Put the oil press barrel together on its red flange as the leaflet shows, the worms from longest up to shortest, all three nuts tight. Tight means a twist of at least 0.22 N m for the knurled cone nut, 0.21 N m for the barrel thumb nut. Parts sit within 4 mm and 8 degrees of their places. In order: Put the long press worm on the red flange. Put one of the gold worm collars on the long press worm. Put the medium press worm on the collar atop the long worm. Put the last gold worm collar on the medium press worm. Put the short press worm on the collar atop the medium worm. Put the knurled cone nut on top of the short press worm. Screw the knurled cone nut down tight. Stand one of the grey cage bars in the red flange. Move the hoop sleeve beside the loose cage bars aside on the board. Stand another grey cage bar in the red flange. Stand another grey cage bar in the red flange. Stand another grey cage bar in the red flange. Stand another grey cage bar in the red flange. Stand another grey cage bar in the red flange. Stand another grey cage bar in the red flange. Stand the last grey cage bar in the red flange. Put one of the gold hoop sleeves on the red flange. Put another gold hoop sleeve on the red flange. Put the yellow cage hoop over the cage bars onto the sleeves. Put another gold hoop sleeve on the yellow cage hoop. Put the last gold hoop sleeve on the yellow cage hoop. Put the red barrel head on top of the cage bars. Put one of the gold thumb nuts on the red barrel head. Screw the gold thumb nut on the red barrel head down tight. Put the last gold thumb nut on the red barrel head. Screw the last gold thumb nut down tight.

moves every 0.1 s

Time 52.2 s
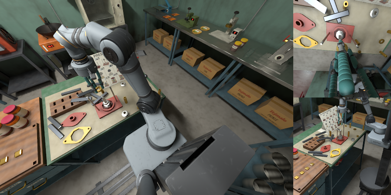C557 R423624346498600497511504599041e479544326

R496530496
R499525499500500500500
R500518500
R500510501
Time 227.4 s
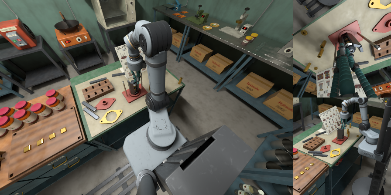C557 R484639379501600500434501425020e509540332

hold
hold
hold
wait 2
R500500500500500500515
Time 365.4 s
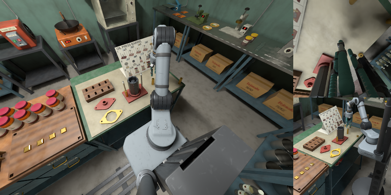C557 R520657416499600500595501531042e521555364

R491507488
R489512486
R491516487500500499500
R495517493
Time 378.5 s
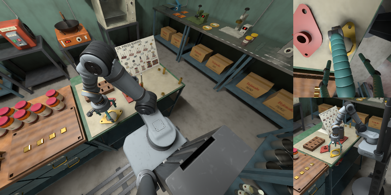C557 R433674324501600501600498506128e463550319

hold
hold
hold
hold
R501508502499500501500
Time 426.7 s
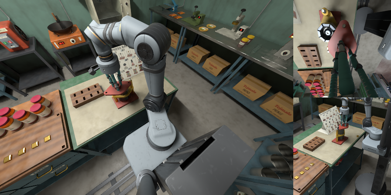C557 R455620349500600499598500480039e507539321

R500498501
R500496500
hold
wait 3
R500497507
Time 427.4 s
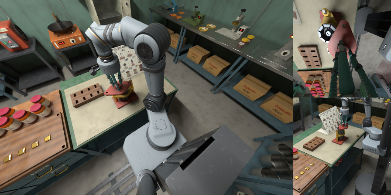C557 R455621350500600499598500480039e507539322

R500497515
R500498523501500500500
R500499526
R500498526501499500500
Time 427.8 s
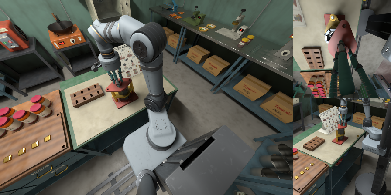C557 R455621359500600499598500480039e503540326

R499498524
R499500518502499500500
R500501511
R501499504
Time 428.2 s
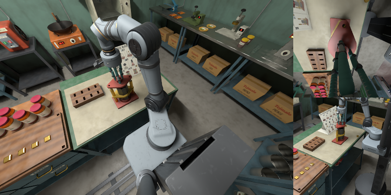C557 R454623367500600500598500482039e501541330

R501497500
hold
hold
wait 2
R501496498
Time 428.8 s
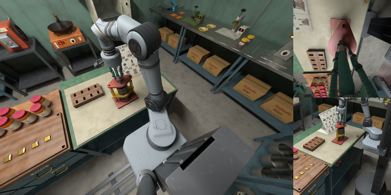C557 R454623367500600501598500482039e500541330

hold
hold
hold
R501497499
R501499499
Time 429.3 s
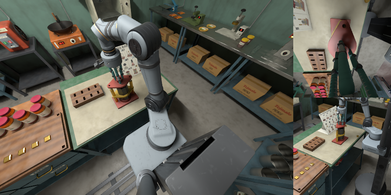C557 R455623367500600501598500482039e501541330

R500501499
R500501499499500500500
R500501500e502502505
R500502500
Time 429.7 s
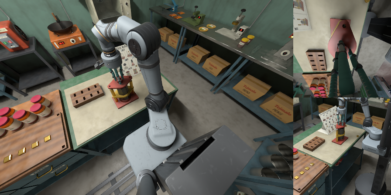C557 R454625367501600501598499482039e500541331

R500503501
R500504501
R500505501
R500505501
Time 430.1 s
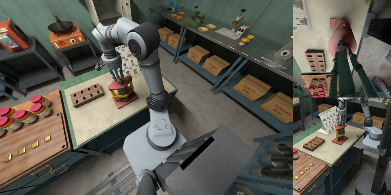C557 R454628367501600500599499483039e500542332

R500500500
R500499499
R500500499
R501500497
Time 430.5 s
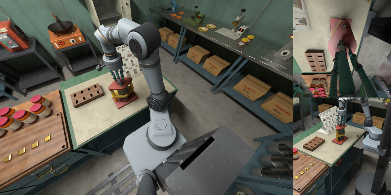C557 R454629367500600500598500482039e500542332

hold
R502500495
R502501496
R501503497
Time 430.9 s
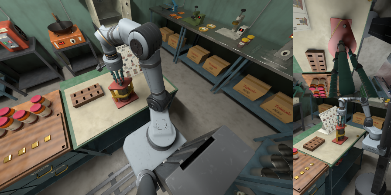C557 R454629367499600501598501483039e501542331

R501505497
R501507497
R501508497
R499497500500500500500
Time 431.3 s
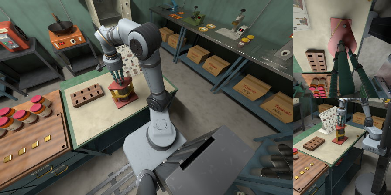C557 R454629368499600501598501483039e501542332

hold
hold
hold
R500496500
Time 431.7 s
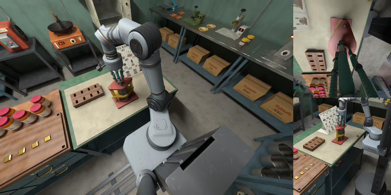C557 R454629367499600500599501483039e501542332

hold
hold
R501496500501501499500
R502497500500502499500
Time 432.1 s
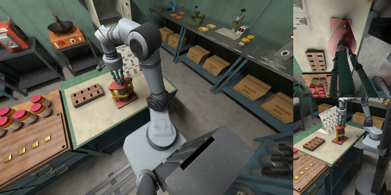C557 R454629367499600500598501483039e501542332

R501498500
hold
R499499499
R498499498
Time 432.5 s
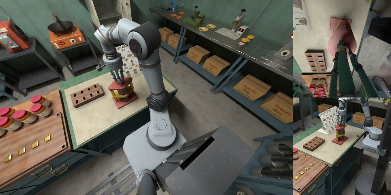C557 R454629368499600500598501483039e500542332

R498500498
hold
R499502499
R499504499
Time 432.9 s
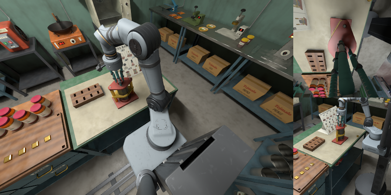C557 R454629368499600500598501483039e500542332

R500506499
R499508499
R499509499
R499497500500500499500
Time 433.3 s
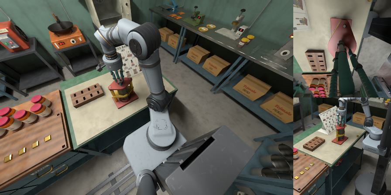C557 R454629368499600501598501483039e500542333

R499497500500501499500
hold
hold
hold
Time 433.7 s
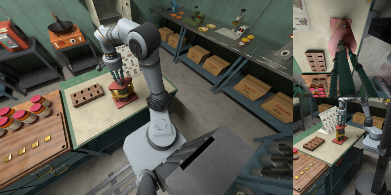C557 R454629368500600500598500482039e500542332

hold
hold
R499497500500502500500
R498498500
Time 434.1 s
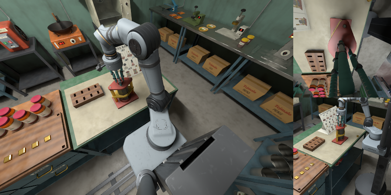C557 R454629368500600500598500482039e500542332

R499498499
R499499498
R500499497
hold
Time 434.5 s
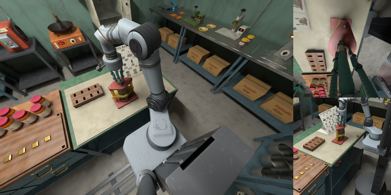C557 R454629367499600500598501482039e500542332

R500500497
R500501497
R500503498
R499504498
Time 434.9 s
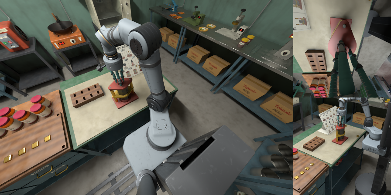C557 R454630368498600500598502482039e501542332

R499505498
R499505498
hold
hold
hold
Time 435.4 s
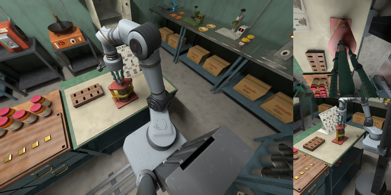C557 R454630368498600500598502481039e500542332

hold
R499502498
R500500498
R500499499
hold
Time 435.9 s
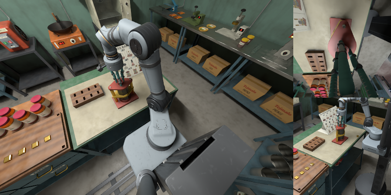C557 R454630368498600499598501481039e501542332

hold
R500499498
hold
R500499499
R500499500
R501499499
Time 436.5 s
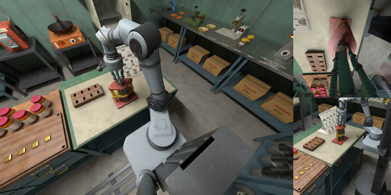C557 R454630368499600499598501481039e501542332

hold
R502499498
hold
R501498498
R501499497
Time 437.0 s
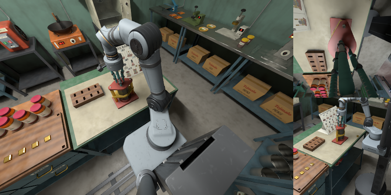C557 R455630367498600500598502481039e501542332

hold
R500499497
R499499497
R499499498
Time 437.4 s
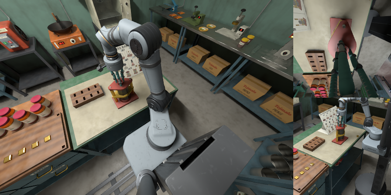C557 R454630367498600500598502481039e501542332

hold
R498498499
hold
R499499500
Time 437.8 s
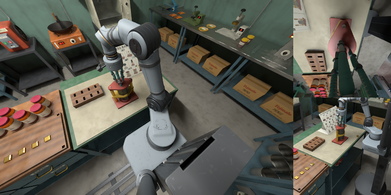C557 R454630367499600499598501481039e500542332

hold
R500498501
hold
R501498501
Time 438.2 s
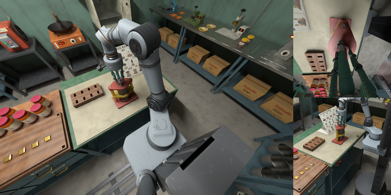C557 R454630368499600499598501481039e500542333

R502499501
R503499501
R503498500
R504499500
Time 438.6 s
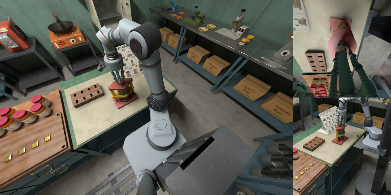C557 R455630368498600499598501481039e501542332

R503498500
R502498500
hold
R502498500501501499500
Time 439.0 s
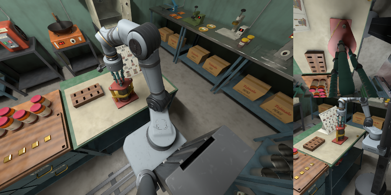C557 R455631368500600500598500481039e500542332

R502499500502501498500
R502499500502500498500
R502499500502500498500
R502499500503500497500
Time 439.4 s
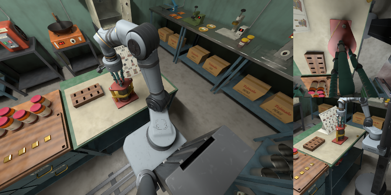C557 R455631367502600502598498482039e499542332

R502500501502501497500
R502500501502501497500
R502499501501501497500
hold
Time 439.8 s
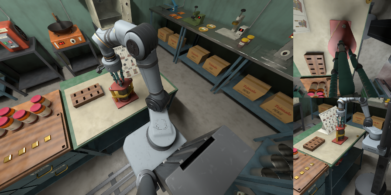C557 R455631368504600502598497482039e498542332

R502499500
R502499501
hold
R503499501501501498500
R503498500
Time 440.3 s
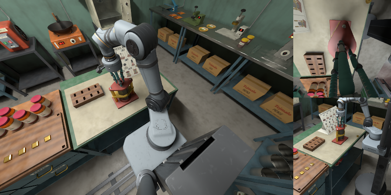C557 R455631368504600502598496482039e498542332

R503498499
R502499499
hold
R502498498
R501499499
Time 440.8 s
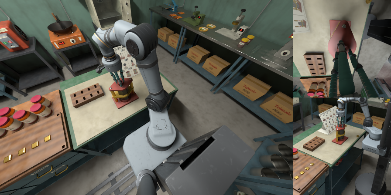C557 R455631367504600502598496482039e498542332

hold
R501498500
hold
R501499501
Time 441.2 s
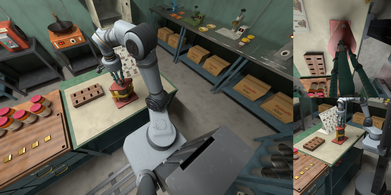C557 R454631367504600501598496482039e498542332

R502498501
hold
R503498501
R504499501
hold
R505498500
R505498499
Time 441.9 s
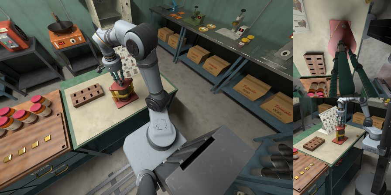C557 R455631368504600502598496482039e498542332

R506499499
R506499498
R506499497
R505499497
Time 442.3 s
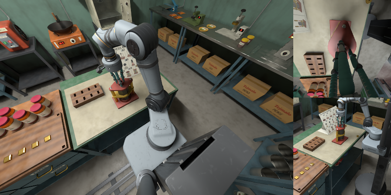C557 R455631367504600502598496482039e499542332

R502495499500500500500
hold
hold
R502496499
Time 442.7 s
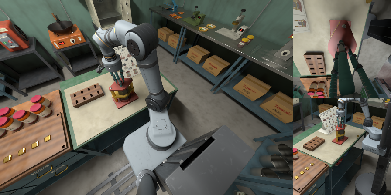C557 R455631367503600502598497482039e499542332

hold
R502496499500500500500
R501497499499500502500
R501498499499501503500
hold
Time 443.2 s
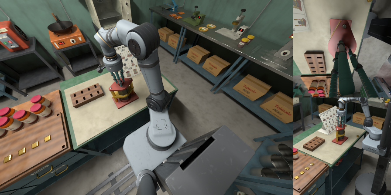C557 R455631367501600501598499482039e499542332

R501498499500501501500
hold
hold
R501501499500501501515
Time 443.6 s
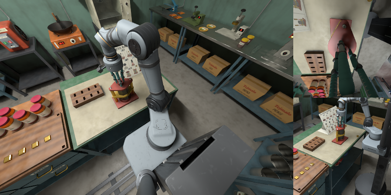C557 R455631367500600500598500482039e500542332

R502500499500501500513
R502499499
R502497499
R502490499
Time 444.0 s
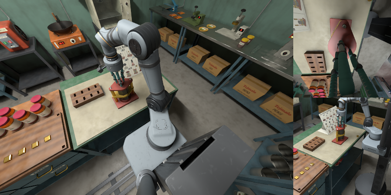C557 R455631367500600500598500482042e500542332

R502480499500500500500
R502470499500497500500
R506465500500493500500
R521478500500483499500
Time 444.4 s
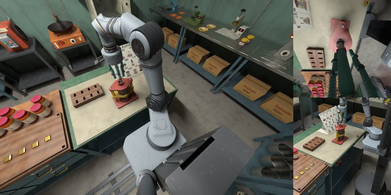C557 R457618368499600501599501490052e503541330

R539497501500472499500
R551513501500465499500
R555521501499463499500
R556525500499463499500
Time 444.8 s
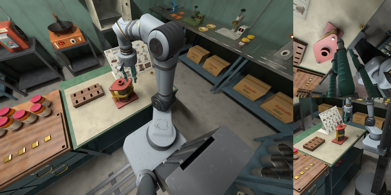C557 R479624368500600500591500541052e517539326

R556525501500463499500
R556525501500463500500
R555527501500463499500
R549534501500463499500
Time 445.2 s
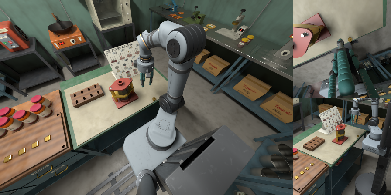C557 R503636369499600501556500583052e531539322

R541541500500464499500
R529549500500470499500
R517554501500478500497
R507553501500483500500
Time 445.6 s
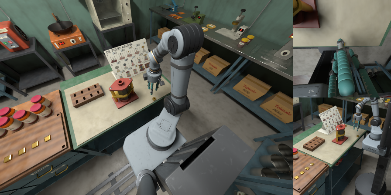C557 R514658369499600499518501598050e533541331

R501546500501487500500
R499532500501491500500
R499520500501494500500
R499510500
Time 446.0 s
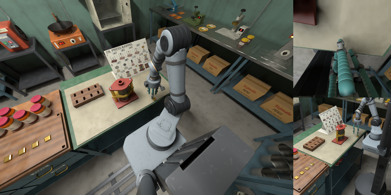C557 R514671369499600500505500600049e528546342

R499504500
hold
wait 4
R499500501
hold
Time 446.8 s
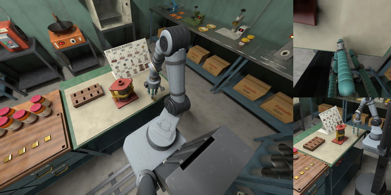C557 R514672369499600500506500600049e527546342

R500500501
hold
hold
R505503496e505502498
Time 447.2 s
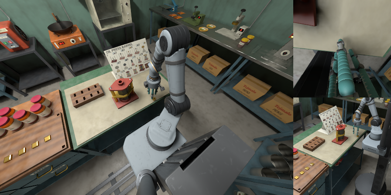C557 R514672369499600500506500600049e528546342

R509506491e507504497
R511510489500500499500e506506498
R510513490e504509502
R506514495e501510506
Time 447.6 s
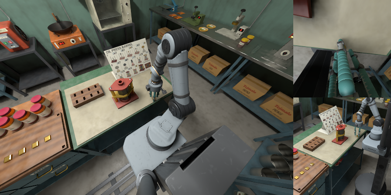C557 R519677365501600500506500600049e530549342

R503513498e500510506
R500510500e498508506
R500506500
hold
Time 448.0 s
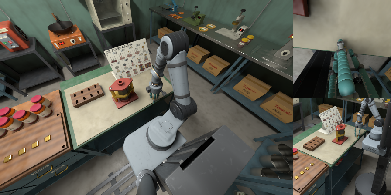C557 R519680365500600500506500600049e529552345

hold
R500500500
R500500500500500500471
hold
hold
